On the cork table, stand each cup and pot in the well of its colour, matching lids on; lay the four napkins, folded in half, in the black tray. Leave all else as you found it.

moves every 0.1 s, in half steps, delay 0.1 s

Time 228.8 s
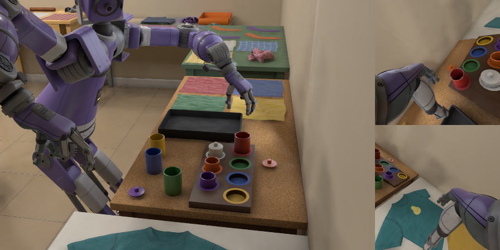C526 R432603427500600500599500483096t515488623i524605624m506606625r490540566e384533493 L546644589500600500423501564072t515497624i524410626m506410626r490460566e498597673

L491482596502508501500
L492482594502508501500
L492482594502506501500
L492484591499506502500e447480558
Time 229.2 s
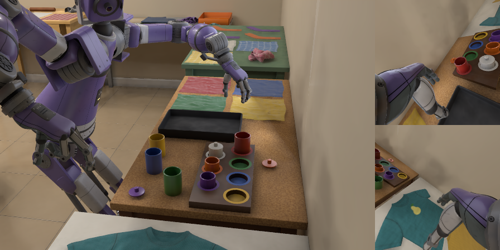C526 R432603427500600500599500483096t515488623i524605624m506606625r490540566e384533493 L544641609501600500427500568072t515497624i524410626m506410626r490460566e488594688

L494484585499506502500
L495486571500506500500
L496490552
L498494536502502501500
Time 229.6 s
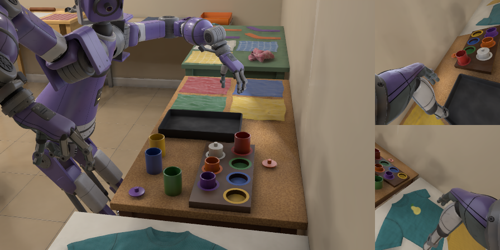C526 R432603427500600500599500483096t515488623i524605624m506606625r490540566e384533493 L543638626501600500429501571072t515497624i524410626m506410626r490460566e478591699

L499496522
hold
hold
hold
